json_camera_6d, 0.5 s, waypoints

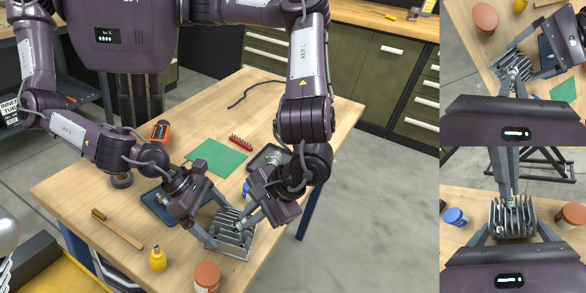R -1 174 693, 66 71 26, -31 56 -77, 99. L 58 153 655, -46 62 63, -43 -78 45, 11. Base. Camera 588, 7 -80 -60
{"right": {"position": [-0.001, 0.174, 0.693], "rotation": [0.690, -0.425, -0.586, -0.308, 0.560, -0.769], "gripper": 0.099}, "left": {"position": [0.058, 0.153, 0.655], "rotation": [-0.773, 0.067, -0.630, -0.433, -0.782, 0.448], "gripper": 0.011}, "base": [0.000, 0.000, 0.000]}

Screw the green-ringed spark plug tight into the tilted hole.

{"right": {"position": [-0.001, 0.174, 0.693], "rotation": [0.690, -0.425, -0.585, -0.306, 0.561, -0.769], "gripper": 0.089}, "left": {"position": [0.058, 0.153, 0.656], "rotation": [-0.876, -0.231, -0.424, -0.118, -0.749, 0.652], "gripper": 0.026}, "base": [0.000, 0.000, 0.000]}
